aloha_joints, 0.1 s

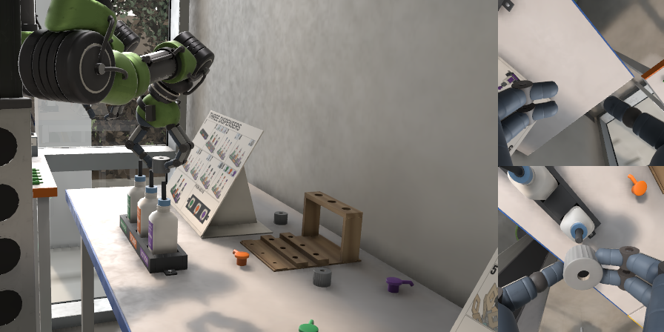R joints -22 -33 131 37 -102 88, 214 -109 210, 4 -5 -100, 51 -86 7, 27, tips 0 -22 129, 12 22 130, -12 22 130. L joints 18 -7 118 -42 -107 -102, 367 385 243, 0 0 -100, -34 94 0, 45, tips 0 32 130, 12 -31 131, -12 -31 131. Torso joints 817. Base. Camera -479 -1051 464, 69 69 -20, 71 -70 5
[0.307, -0.122, 2.051, -0.735, -1.870, -1.779, 0.36, 0.000, 0.032, 0.130, 0.012, -0.031, 0.131, -0.012, -0.031, 0.131, -0.377, -0.572, 2.295, 0.640, -1.785, 1.527, 0.22, 0.000, -0.022, 0.129, 0.012, 0.022, 0.130, -0.012, 0.022, 0.130, 0.817, 0.000, 0.000, 0.000]

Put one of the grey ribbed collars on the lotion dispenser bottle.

[0.307, -0.122, 2.051, -0.735, -1.870, -1.779, 0.36, 0.000, 0.032, 0.129, 0.012, -0.031, 0.130, -0.012, -0.031, 0.130, -0.404, -0.553, 2.264, 0.620, -1.761, 1.540, 0.10, 0.000, -0.013, 0.126, 0.012, 0.014, 0.127, -0.012, 0.013, 0.125, 0.817, 0.000, 0.000, 0.000]
